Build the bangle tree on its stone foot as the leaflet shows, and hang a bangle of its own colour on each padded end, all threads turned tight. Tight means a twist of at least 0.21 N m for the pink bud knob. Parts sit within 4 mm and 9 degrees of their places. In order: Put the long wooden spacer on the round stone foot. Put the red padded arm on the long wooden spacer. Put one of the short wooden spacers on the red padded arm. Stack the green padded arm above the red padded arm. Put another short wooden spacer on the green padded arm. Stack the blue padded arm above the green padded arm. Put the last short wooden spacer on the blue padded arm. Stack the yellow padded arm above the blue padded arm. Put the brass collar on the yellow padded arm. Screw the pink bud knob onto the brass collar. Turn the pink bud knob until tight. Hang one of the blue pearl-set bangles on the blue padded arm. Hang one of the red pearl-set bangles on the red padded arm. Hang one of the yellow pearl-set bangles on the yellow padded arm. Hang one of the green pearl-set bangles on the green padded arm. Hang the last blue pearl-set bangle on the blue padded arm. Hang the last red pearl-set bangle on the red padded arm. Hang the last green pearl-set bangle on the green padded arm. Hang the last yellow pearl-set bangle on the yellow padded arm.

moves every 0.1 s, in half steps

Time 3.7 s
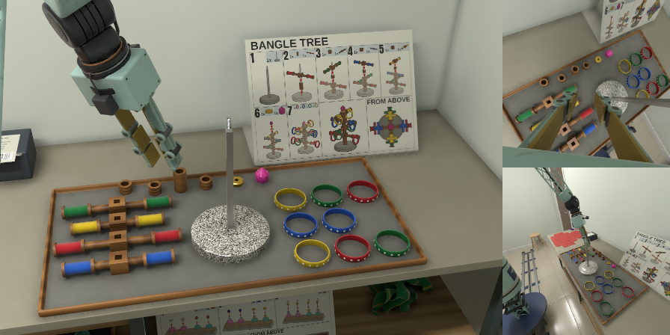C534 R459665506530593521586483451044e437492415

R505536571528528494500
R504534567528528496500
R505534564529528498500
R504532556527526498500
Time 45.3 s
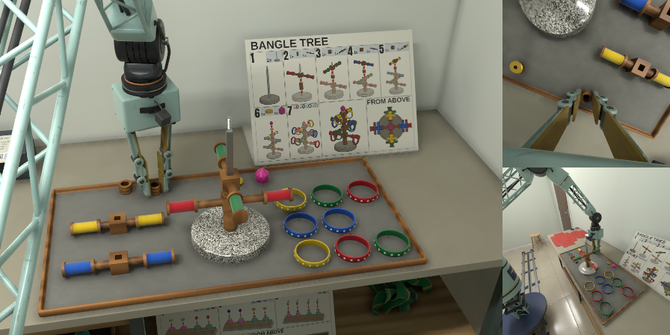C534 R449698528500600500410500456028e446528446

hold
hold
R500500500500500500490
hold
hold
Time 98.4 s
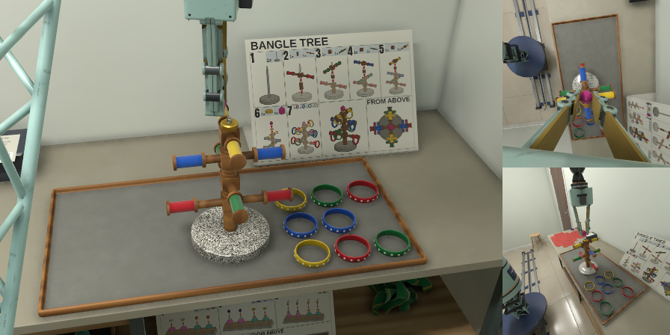C534 R487624490499600500507500600029e463477393

hold
hold
R511496500
R519494499499500498500
R525496499
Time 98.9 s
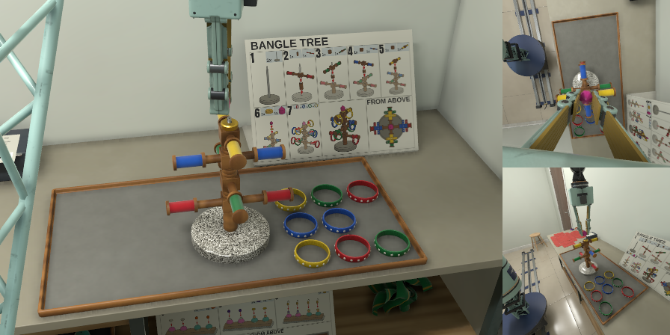C534 R490623490500600500507500600029e464477393

R525502499
R518510497
R508516499
R502514499
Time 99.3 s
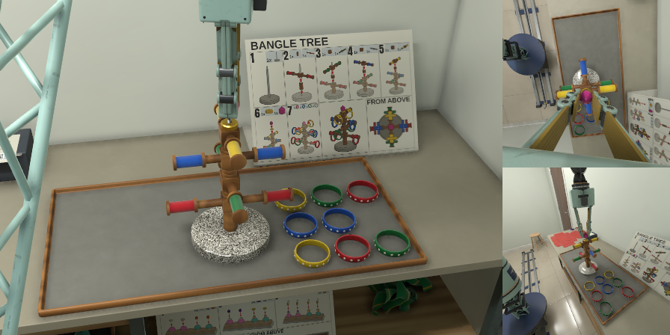C534 R493625490500600500507500600029e466478394

R500506500
hold
hold
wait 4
R500502500
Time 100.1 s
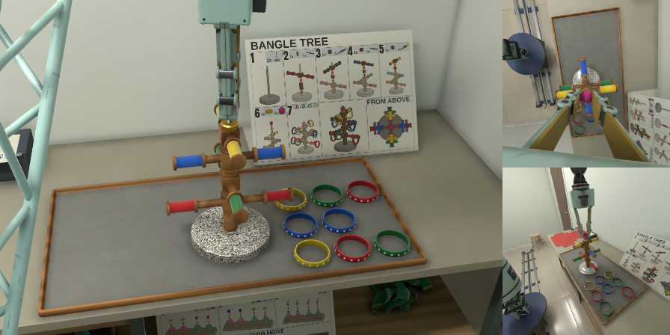C534 R493626490500600500507500600029e466478394

R500504500
R500506500
R500506500
R500508500
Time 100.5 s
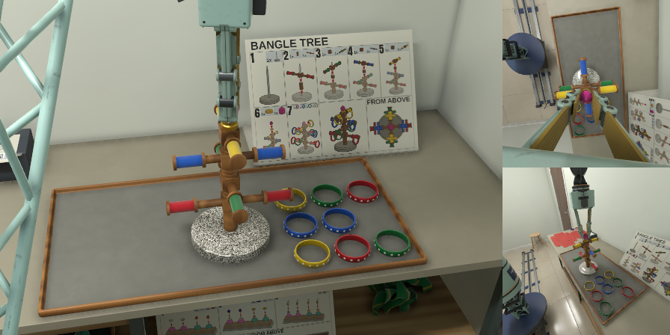C534 R493627490500600500507500600029e466479394

R500508500
R500508500
hold
R503504501
hold
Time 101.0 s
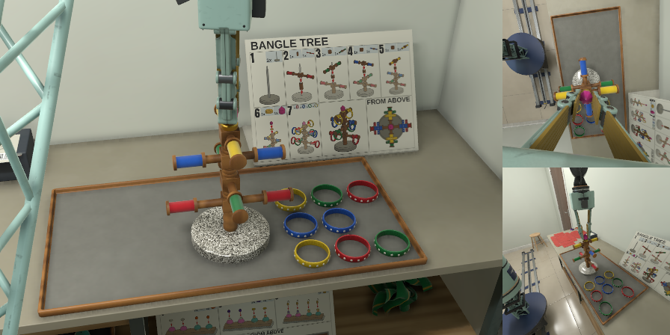C534 R493628490500600500507500600029e466479395

hold
R502504499502534499500
R502506499500570500500
R502506499500584500500
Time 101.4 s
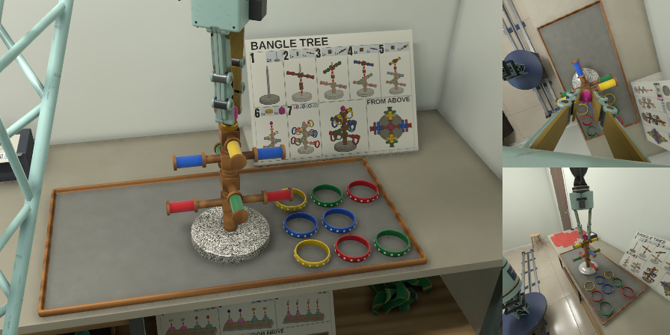C534 R493628490500600500539500592029e466479395

R502506499500584500500
R502506499500586500500
R501506497500586500500
R501506497500586500500
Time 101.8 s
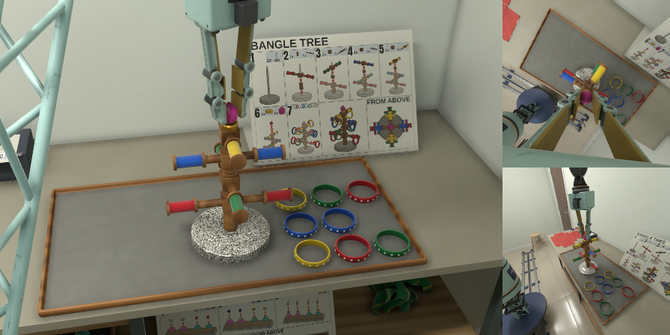C534 R493628490500600500585500552029e466479395

R501506497500584500500
R501506497500584500500
R501506497500586500500
R501506497500586500500
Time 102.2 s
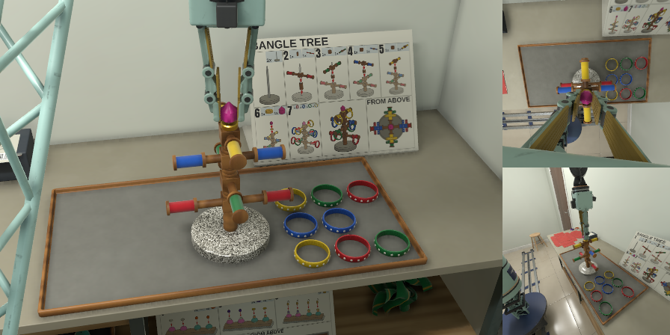C534 R493628490500600500600500492029e466479395

R499506496500586500500
R499506496500584500500
R499506496500584500500
R499506496500584500500
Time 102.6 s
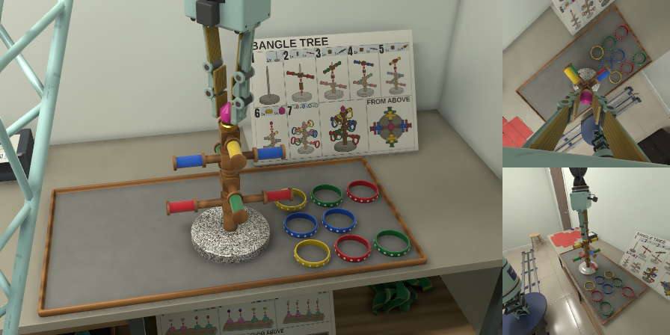C534 R493628490500600500577500436029e466479394

R499506496500586500500
R497506497500586500500
R497506499500586500500
R497506499500584500500
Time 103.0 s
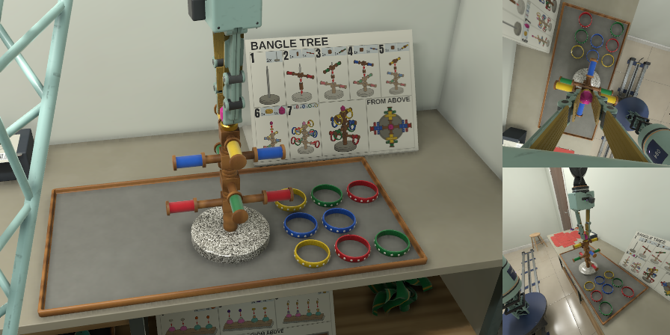C534 R493628490501600500524500403029e466479395

R497506499501584502500
R497506499501586502500
R497506499500586500500
R496506500500584500500
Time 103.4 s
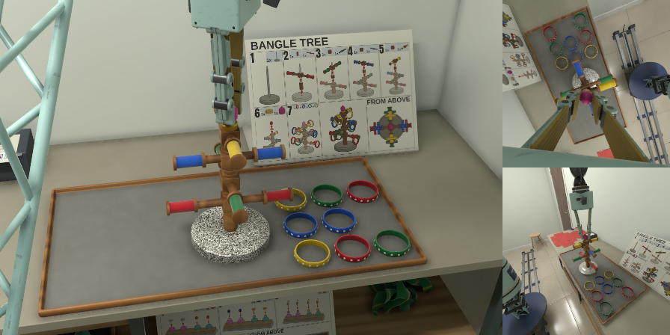C534 R493628490501600500463500407029e466479395

R496506501501584502500
R496506501501586502500
R496506501501586502500
R496506501500584500500
